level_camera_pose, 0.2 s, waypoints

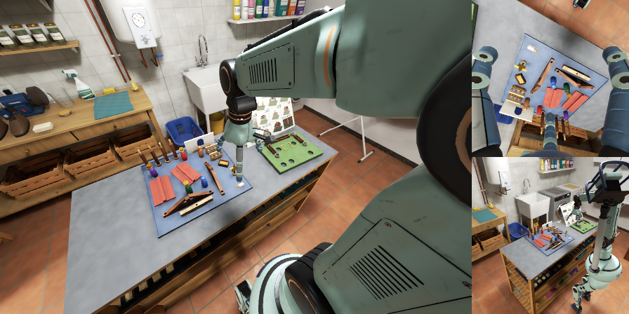R 11 379 353, 0 100 0, -87 0 -48, 142, tips 0 -82 147, 71 41 147, -71 41 147. Base. Camera 684, 0 73 68, 100 0 0
R503595338500600500413500452142t500500500i500500500m500500500 B500500500

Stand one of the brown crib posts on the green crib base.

R502595338500600500413500452142 B514483538
